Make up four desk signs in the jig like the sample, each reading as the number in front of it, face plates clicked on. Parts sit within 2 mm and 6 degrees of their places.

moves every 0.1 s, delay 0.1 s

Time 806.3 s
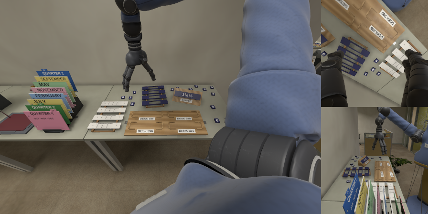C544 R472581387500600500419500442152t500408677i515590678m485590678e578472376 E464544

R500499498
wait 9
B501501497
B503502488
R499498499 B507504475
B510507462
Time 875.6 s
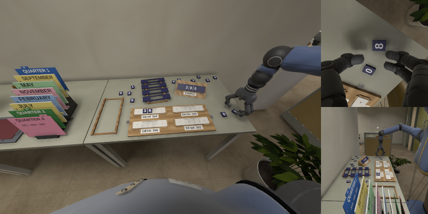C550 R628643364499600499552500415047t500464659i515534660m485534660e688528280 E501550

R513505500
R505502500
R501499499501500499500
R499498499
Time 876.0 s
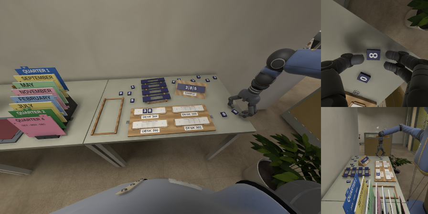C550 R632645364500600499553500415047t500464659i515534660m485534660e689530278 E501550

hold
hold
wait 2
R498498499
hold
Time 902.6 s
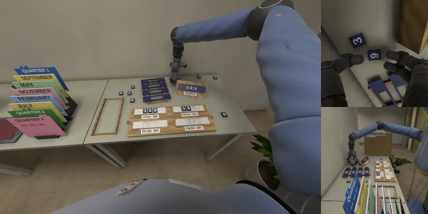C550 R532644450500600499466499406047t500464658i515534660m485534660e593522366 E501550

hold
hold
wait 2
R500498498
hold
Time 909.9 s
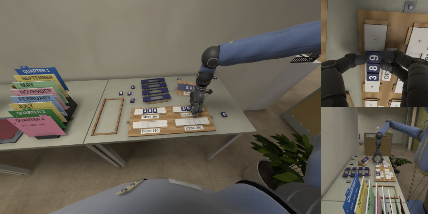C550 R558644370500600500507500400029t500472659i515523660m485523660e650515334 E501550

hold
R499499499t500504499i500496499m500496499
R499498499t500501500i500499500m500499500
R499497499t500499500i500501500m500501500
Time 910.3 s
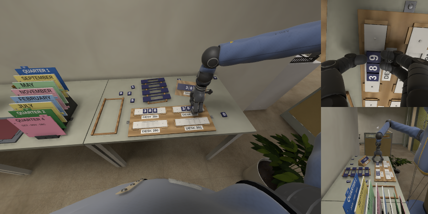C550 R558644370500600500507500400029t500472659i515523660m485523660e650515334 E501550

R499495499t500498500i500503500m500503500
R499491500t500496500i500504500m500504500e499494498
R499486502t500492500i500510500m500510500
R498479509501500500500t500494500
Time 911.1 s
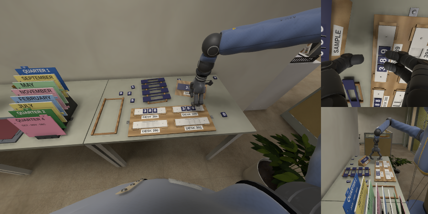C550 R556631383500600502507502400047t500464659i515534661m485534660e646507335 E501550

R490482551502500500500e479492514
R491486552502500500500t500501499e478496516
R491488552503500500500e476497517
R491492552
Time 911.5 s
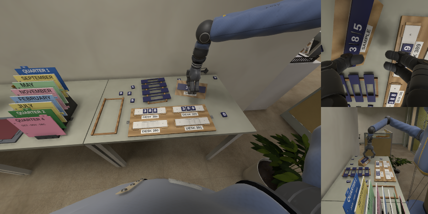C550 R553625402500600503507503400047t500464659i515534661m485534660e638504339 E501550

R491495552503500500500
R490498553
R490499553503500500500e468505521
R490502554
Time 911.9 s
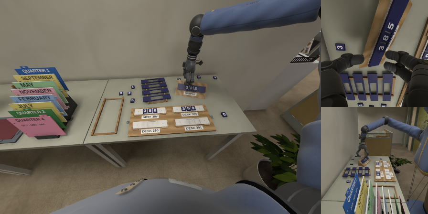C550 R549624427499600505507505400047t500465658i515534661m485534660e623504349 E501550

R491505552503500499500
R491510552503500499500
R491513550
R493522539
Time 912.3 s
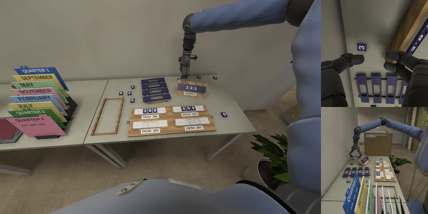C550 R546627447500600506507506400047t500465658i515534661m485534660e612508356 E501550

R496529526502500500500
R498532512e489522510
R499529503
R500521499
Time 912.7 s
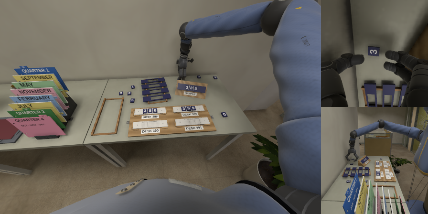C550 R544640456499600507507507401047t500465658i515534661m485534660e602517363 E501550

R500514498
R499506499
hold
hold
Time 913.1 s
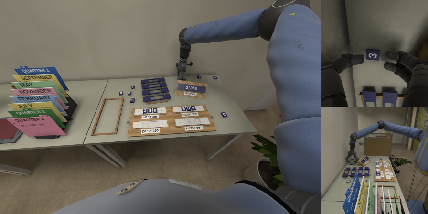C550 R544644456499600508507508401047t500465658i515534661m485534660e602520363 E501550

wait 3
R500498498
hold
R500498499
hold
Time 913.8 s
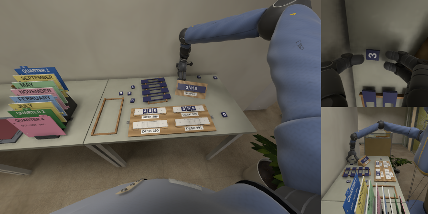C550 R545644456499600508507508401047t500465658i515534661m485534660e603520363 E501550

hold
R499507500500501500500
R499513500
R499512500
hold
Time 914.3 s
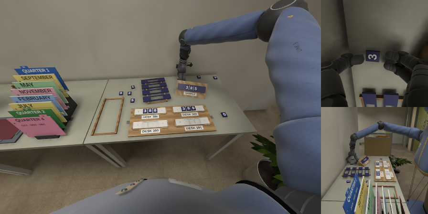C550 R545648457499600508506508400047t500465658i515534661m485534660e602523364 E501550

hold
hold
R499498499
Rt500503500i500497499m500496500
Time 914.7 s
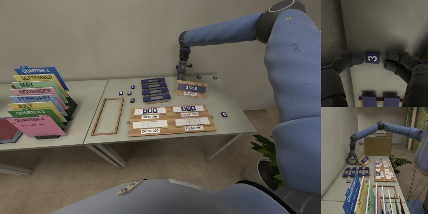C550 R545648457499600508506508400047t500465658i515534661m485534660e602523364 E501550

Rt500504500i500496499m500495500
Ri500495500m500495500
R499498499t500506500i500495500m500495500
Ri500495500m500495500
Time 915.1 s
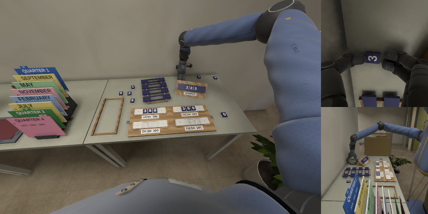C550 R545648457499600508506508400037t500469658i515529660m485528660e602523364 E501550

Ri500495500m500495500
Rt500503500i500495500m500495500
Rt500498500i500495500m500499500
Rt500500499i500500499m500499499
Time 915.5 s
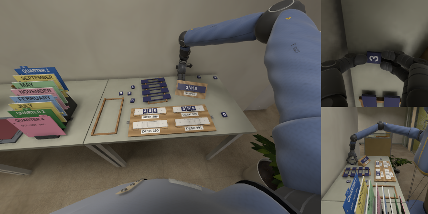C550 R544648457499600508506508400030t500471659i515524660m485524660e602523364 E501550

Rt500502498i500499499m500498499
Rt500505498i500499499m500497499
Rm500497499
R499497499t500506498i500496499m500495499
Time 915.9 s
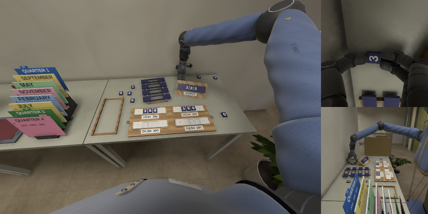C550 R544648457499600508506508400030t500472658i515524660m485524660e602523364 E501550

R499492499
R499486499
R499474499m500495498
R499463497
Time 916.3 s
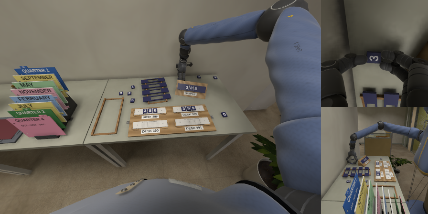C550 R544645457499600508506508401029t500472659i515524660m485524660e602521364 E501550

R495456490
R488456480e504474491
R480465467
R475476457
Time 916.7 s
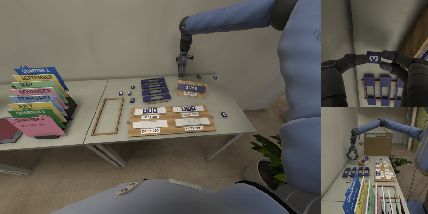C550 R541628451499600509506509401029t500472659i515524660m485524660e605511360 E501550

R472485451
R472488450
R471492449e504491495
R470494449
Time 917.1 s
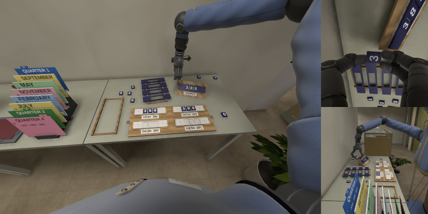C550 R529622429500600509506509401029t500472659i515524660m485524660e610504356 E501550

R470495449
R470497448
R470498448
R470499448e493497502
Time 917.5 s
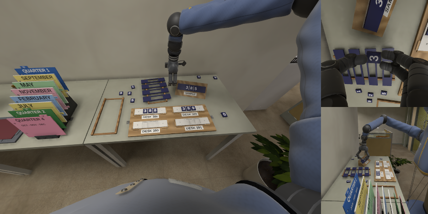C550 R517620408500600509506509401029t500472659i515524660m485524660e610501355 E501550

R471500449e489497503
R470501449e488498504
R470502449e486502506
R471503449e483502507
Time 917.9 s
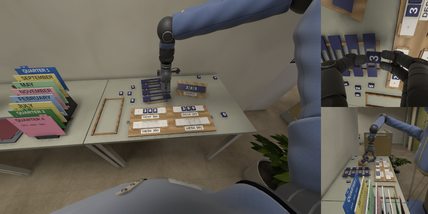C550 R505621388500600509506509401029t500472659i515524660m485524660e605499356 E501550

R471505449e481501507
R470506449e477503509
R471507450e474505510
R471509450e471504510
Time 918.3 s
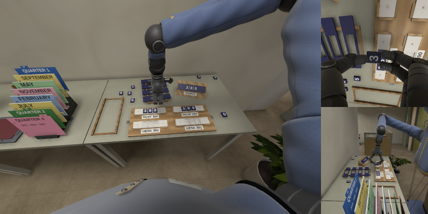C550 R494624367500600509506509401029t500472659i515524660m485524660e594499360 E501550

R472512450e468506510
R472514451e465509511
R474517455e465513512
R477520460499499500500e465515511
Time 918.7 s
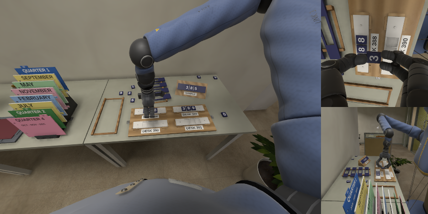C550 R484628349500600509506509401029t500472659i515524660m485524660e583500363 E501550

R482523468
R488522478
R494518488
R497513494
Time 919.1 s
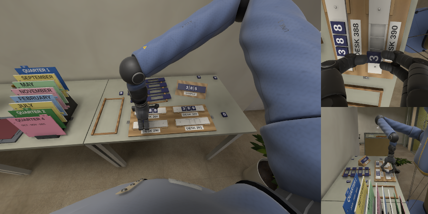C550 R478638338500600508507508401029t500472659i515524660m485524660e569507367 E501550

R498506498
hold
hold
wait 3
R498500500
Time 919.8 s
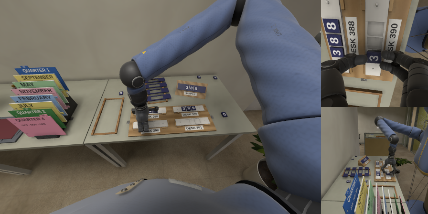C550 R477641337500600508507508401029t500472659i515524660m485524660e567510368 E501550

hold
R499499499
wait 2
R499503499
R500506500
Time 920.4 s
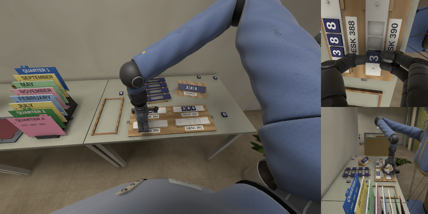C550 R477641337500600508507508401029t500472659i515524660m485524660e567510368 E501550

R500507500
R499504500
R499503499
hold
